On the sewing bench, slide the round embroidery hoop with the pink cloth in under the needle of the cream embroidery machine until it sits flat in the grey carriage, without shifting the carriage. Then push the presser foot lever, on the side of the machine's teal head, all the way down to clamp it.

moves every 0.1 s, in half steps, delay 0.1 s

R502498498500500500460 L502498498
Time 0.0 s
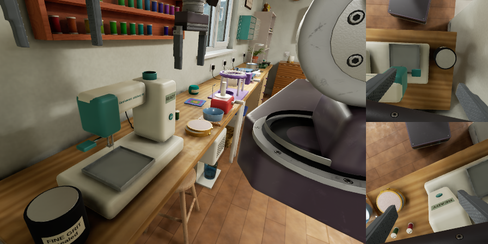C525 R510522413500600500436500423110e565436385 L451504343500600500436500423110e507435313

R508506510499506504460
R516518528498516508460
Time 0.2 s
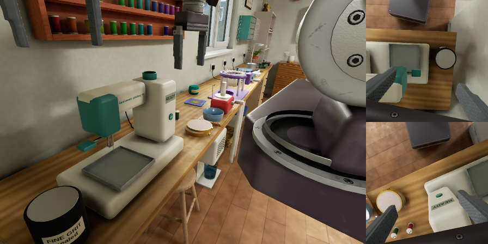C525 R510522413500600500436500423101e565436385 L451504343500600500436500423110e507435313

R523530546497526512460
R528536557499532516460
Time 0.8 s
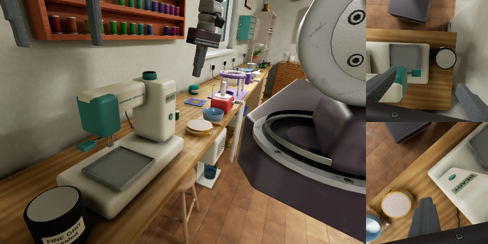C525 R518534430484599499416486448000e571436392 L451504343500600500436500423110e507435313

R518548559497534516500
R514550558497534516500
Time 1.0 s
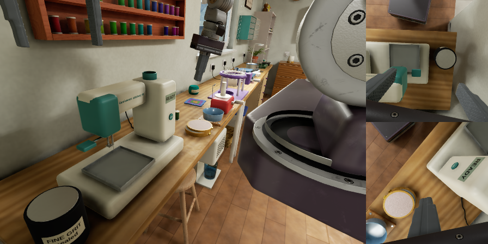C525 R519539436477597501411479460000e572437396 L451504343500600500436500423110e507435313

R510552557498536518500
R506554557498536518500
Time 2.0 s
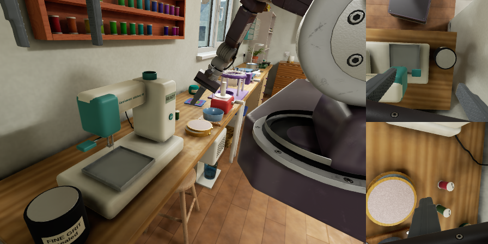C525 R517575467454587518416451522000e569461421 L451504343500600500436500423110e507435313

R464574543499530516500
R468558534501522513500
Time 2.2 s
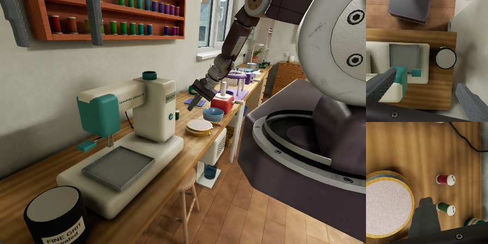C525 R514584472452585522422447533000e567471425 L451504343500600500436500423110e507435313

R477534522502514509500
R488512508
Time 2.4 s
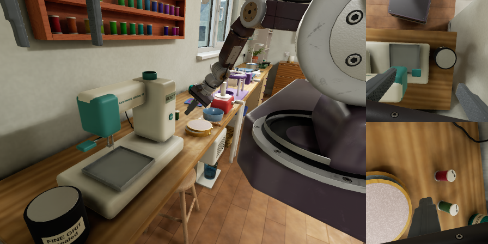C525 R512590475451583526426444538000e565479426 L451504343500600500436500423110e507435313

R494498501
hold
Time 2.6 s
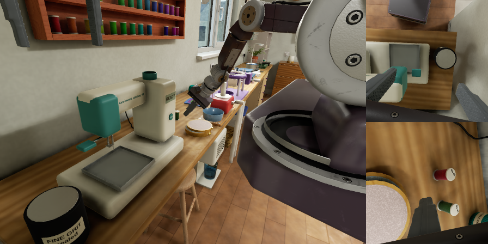C525 R511591476450582527428443539000e564482427 L451504343500600500436500423110e507435313

hold
R498510498
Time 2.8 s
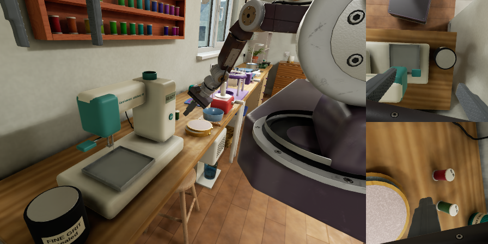C525 R510591476450582527428443539000e564482427 L451504343500600500436500423110e507435313

R498530498
R503540497
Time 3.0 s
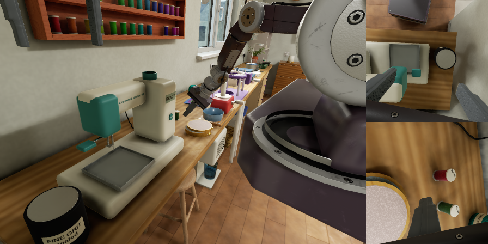C525 R510593476450582527428443539000e564483427 L451504343500600500436500423110e507435313

R510536492
R521524486
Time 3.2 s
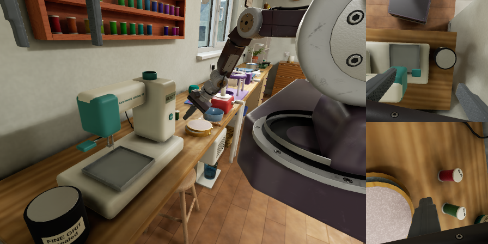C525 R511597475450582527427443539000e564487427 L451504343500600500436500423110e507435313

R531508482
R535500481
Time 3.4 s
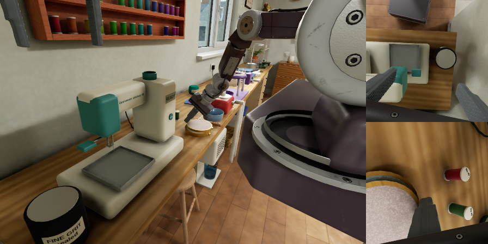C525 R513599474450582527428443539000e564489428 L451504343500600500436500423110e507435313

R535500479
R526486483500500502500
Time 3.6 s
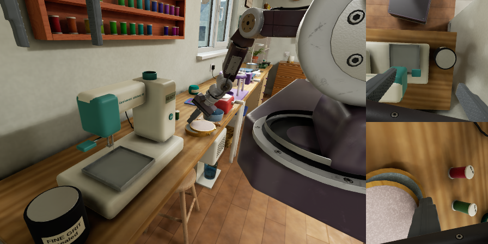C525 R517599472450582527428443539000e565487428 L451504343500600500436500423110e507435313

R514464491500500502528
R517458487504500511500
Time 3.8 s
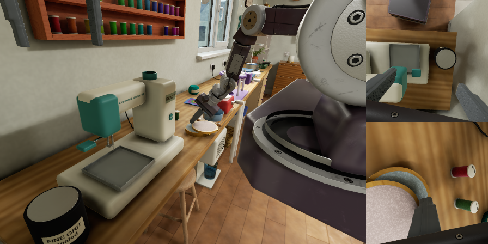C525 R519597471449581527428442539000e567485429 L451504343500600500436500423110e507435313

R536470475511500523500
R553484471518500531500
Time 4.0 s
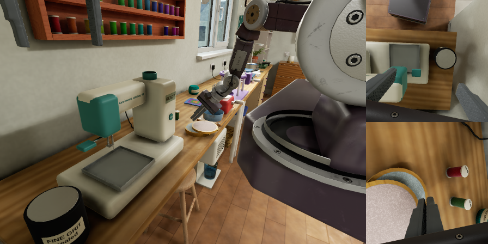C525 R521593469445578529431438537018e568481429 L451504343500600500436500423110e507435313

R560490470519500533500
R560494470519500535500
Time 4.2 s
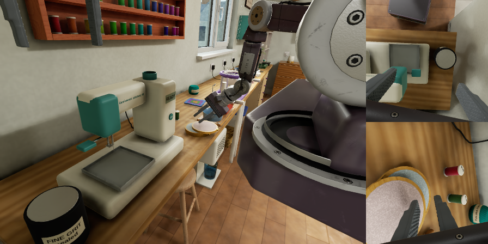C525 R527592466437569534439428533028e573481431 L451504343500600500436500423110e507435313

R558494468519500535500
R559494466519500535500
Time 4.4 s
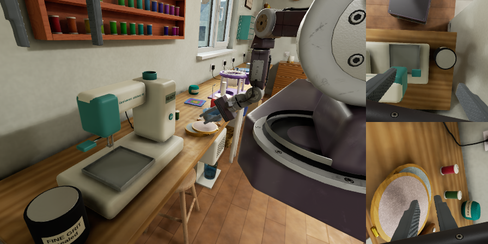C525 R533591463429558539449419528028e580486435 L451504343500600500436500423110e507435313

R559492466519500537500
R559492464519498537500
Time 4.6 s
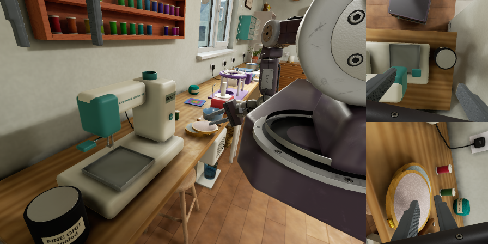C525 R540591460422546543459411522028e589494437 L451504343500600500436500423110e507435313

R561492464519498537500
R552506468517500534500
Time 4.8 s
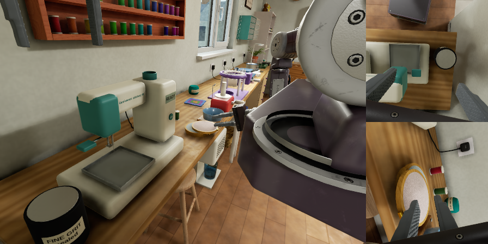C525 R546590456417533545471406515028e600503438 L451504343500600500436500423110e507435313

R538526477516500532500
R519542486513500525500
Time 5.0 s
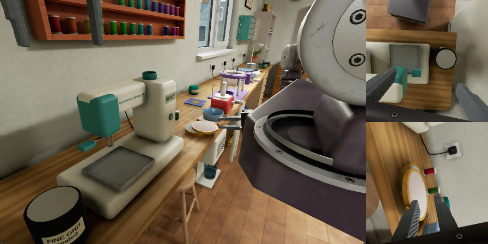C525 R551591454414519547483402509028e610513436 L451504343500600500436500423110e507435313

R506548493510500519500
R499536496506500511500
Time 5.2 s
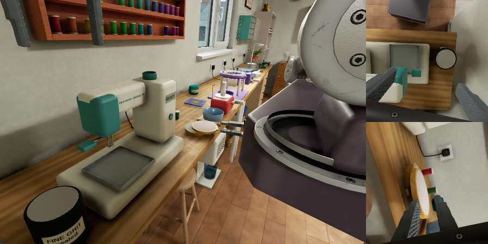C525 R553596453412509547492400505028e614525431 L451504343500600500436500423110e507435313

R500516498503500505500
hold
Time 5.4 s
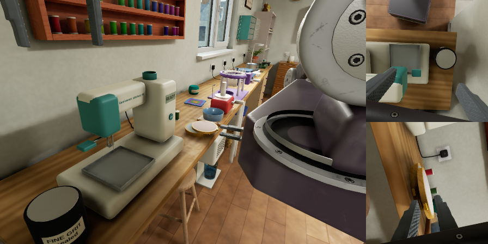C525 R552600452412505547496400503028e614533427 L451504343500600500436500423110e507435313

hold
hold
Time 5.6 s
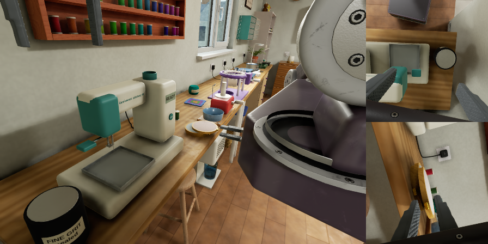C525 R553600453412505547496400502028e614534426 L451504343500600500436500423110e507435313

hold
hold
R498496498
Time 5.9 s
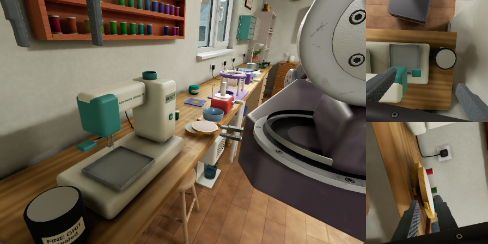C525 R553600453412505547496400503028e614533426 L451504343500600500436500423110e507435313

hold
hold
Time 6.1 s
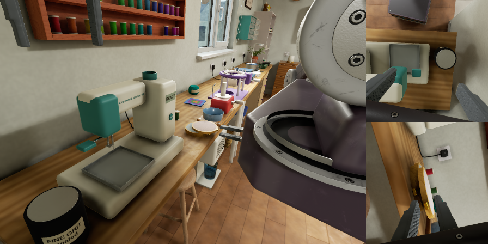C525 R552600453412505547495400503028e614533426 L451504343500600500436500423110e507435313

R500498500
R489498506
R475498513
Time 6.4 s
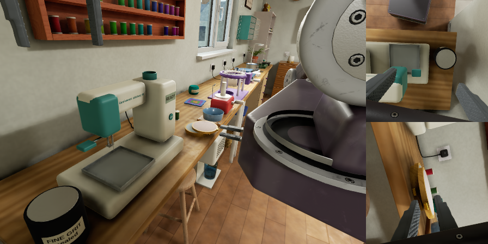C525 R552600453412505547495400503028e614533426 L451504343500600500436500423110e507435313

R466498515
R468498516
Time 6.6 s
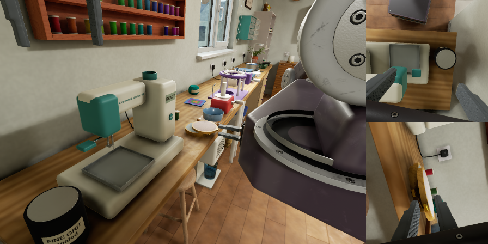C525 R550600454412505547495400503028e611533427 L451504343500600500436500423110e507435313

R481498510
hold
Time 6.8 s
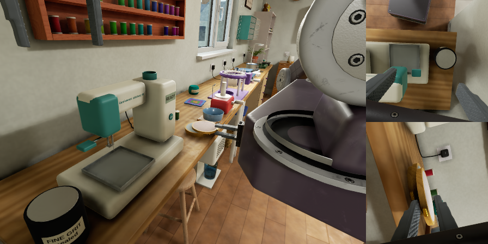C525 R546600456412505547495400503028e607533428 L451504343500600500436500423110e507435313

hold
R501498496500500500472
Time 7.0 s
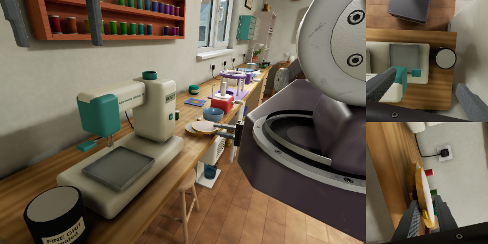C525 R545600457412505547495400503028e606533428 L451504343500600500436500423110e507435313

hold
hold
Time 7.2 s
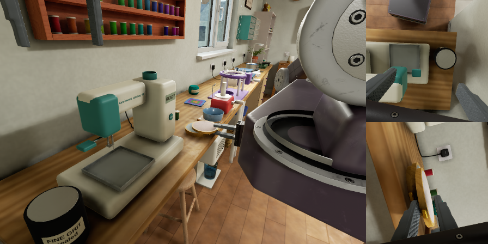C525 R545600456412505547495400503028e606533428 L451504343500600500436500423110e507435313

hold
hold
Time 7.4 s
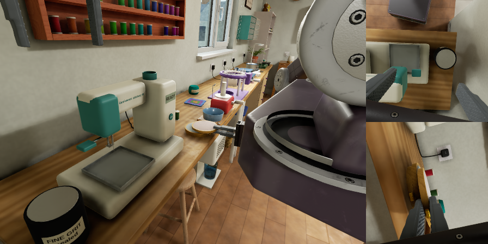C525 R545600456412505547495400503010e606533428 L451504343500600500436500423110e507435313

hold
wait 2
R498480483500498498500 L498514502502510502460
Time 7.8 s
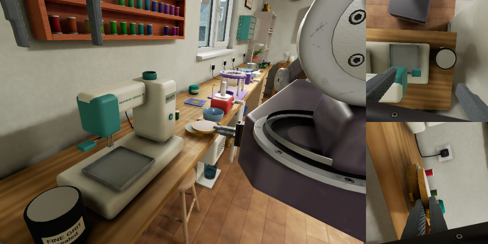C525 R545600456412505547495400503010e606533428 L451504343500600500436500423110e507435313

R495460468499494496500 L494530507503520505460
R490440451497490495500 L494540511505528507460
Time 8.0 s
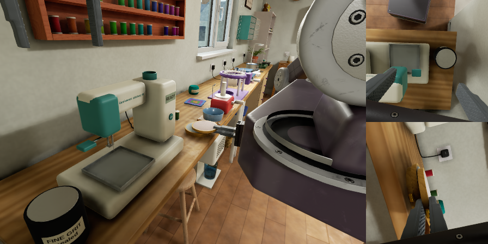C525 R545599455412506547495400503010e606531429 L451505343500600500434500425098e507435313

R485428435499486496500 L491546514507532508460
R476430421499482496500 L491548514506534510460
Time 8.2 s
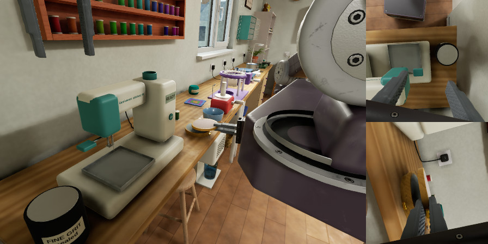C525 R544593451411509544492400504010e606524432 L450510345497600502427499432070e507435313

R469442409497480495500 L491548512506534510460
R463460398497478495500 L491546512508534510470
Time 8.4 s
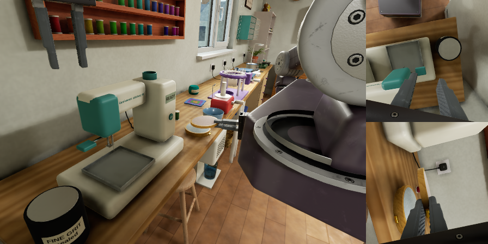C525 R542585443409511539489401504010e605517435 L449515347495600504419498441030e507435313

R458474391499476494500 L489546512508534508500
R454482390500472492500 L491546514507534508500
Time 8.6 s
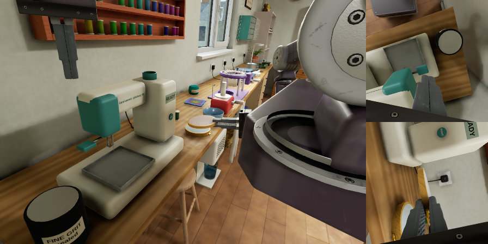C525 R538581432407514533487401505010e602513436 L448520348492599508412497452000e507436313

R450484391498470491500 L491548514506534510500
R444486392498466491500 L491546514506534510500
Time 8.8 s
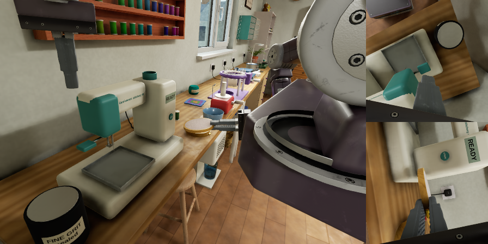C525 R533579421404518524483402504010e596512436 L446526350491599511407496464000e505437314

R441488393498464491500 L491544512506534510500
R436490400500464490500 L491546514506534510500
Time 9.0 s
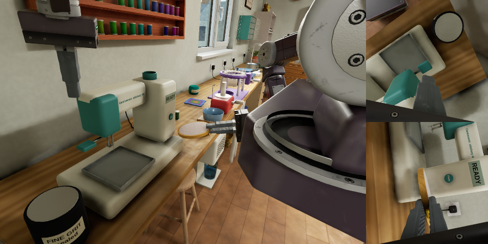C525 R527578410403521512479402502010e586510435 L445531352489598514403493476000e504438314

R430492407500466490500 L493546513507534508500
R421494419500470492500 L493546513507534508500
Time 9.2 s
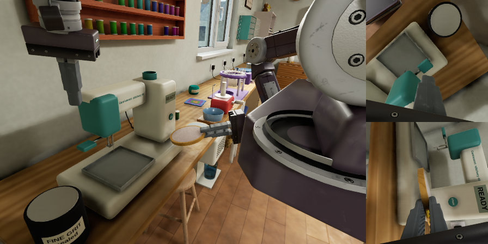C525 R521577399403525499475403500010e572507431 L444536353488598518401490488000e502439315

R416496435501474494500 L493546515508534510500
R411498448501480496500 L493546515508534510500
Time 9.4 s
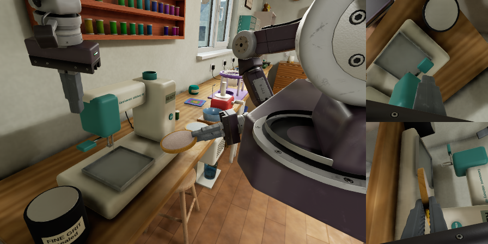C525 R512577390405528488472404497010e558502423 L443541355488597521401488501000e500441316

R408500460501486496500 L495546515506534510500
R405502467501490496500 L494546517506534510500
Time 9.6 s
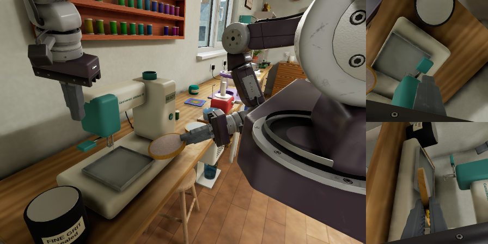C525 R502577384407530481471405494010e548498414 L442547357488596526402484513000e497444316

R408502472500492498500 L494546517507534508500
R423500479500492498500 L495542513505530507500
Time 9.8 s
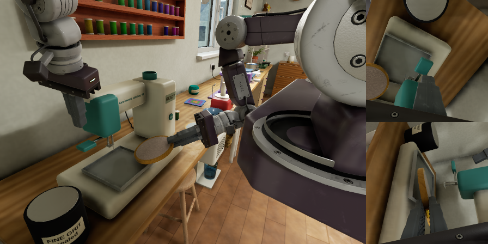C525 R492577380408532477469405492010e541494405 L441552359488595529405481525000e494447317

R444500486 L495534511505524507500
R471500494 L500518508503514505500
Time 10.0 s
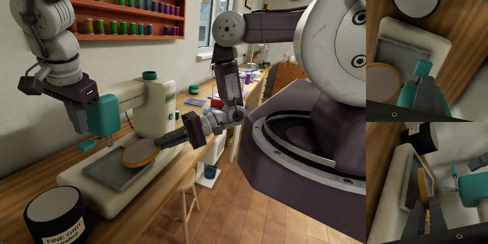C525 R483577377409532474469405491010e538492400 L440557360490594532409478535000e491450318

R494498501500500500500
hold
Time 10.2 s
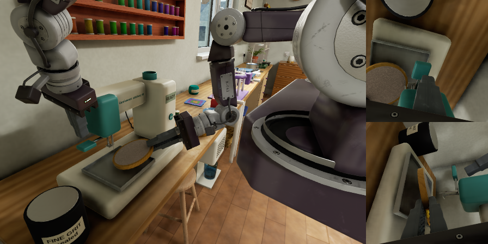C525 R479578376409533473469406491010e536492397 L440560361490594534411476540000e490452318

R503498503
hold
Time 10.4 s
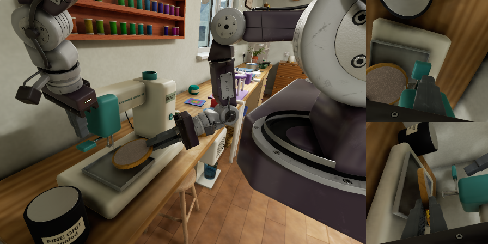C525 R479577377409533473468406491010e537492397 L440559361490594534412476540000e490452318

hold
R504500501 L502498498
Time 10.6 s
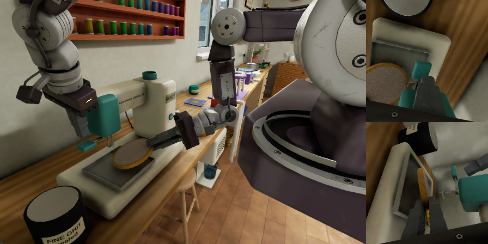C525 R479577377409533473469406491010e537492397 L440559361490594534412476540000e490452318

L504496499
R504500501
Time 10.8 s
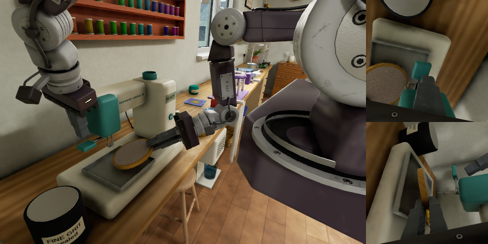C525 R479578377409533473468406491010e537492397 L440559361490594534412476540000e490452318

hold
hold
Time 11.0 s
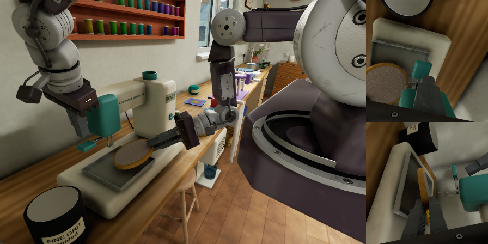C525 R479578377409533473468406491010e537492398 L440559361490594534412476540000e490452318

hold
R489502495
R477504491
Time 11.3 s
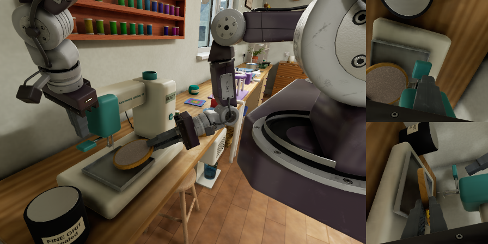C525 R479578377409533473468406491010e537492398 L440559361490594534412476540000e490452318

R470508487
R468508487
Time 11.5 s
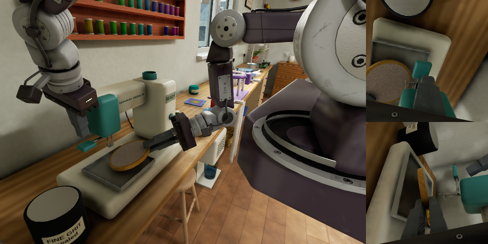C525 R476579376409533473469405491010e536493396 L440559361490594534412476540000e490452318

R470508487
R474506488500500500524
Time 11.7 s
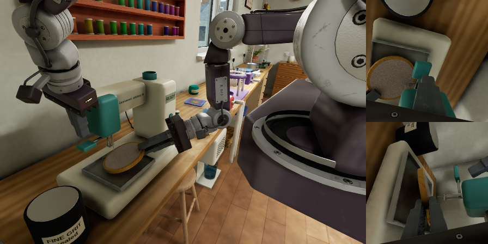C525 R472580374409533473469405491010e535494393 L440559361490594534412476540000e490452318

R485502495
hold
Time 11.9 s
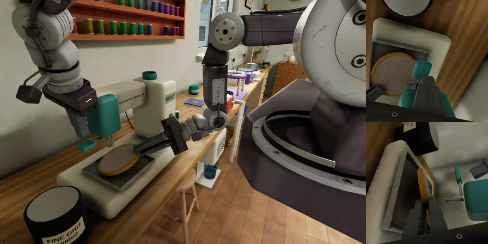C525 R469581373409533473469405491010e534495391 L440559361490594534412476540000e490452318

hold
R504500501502500498500
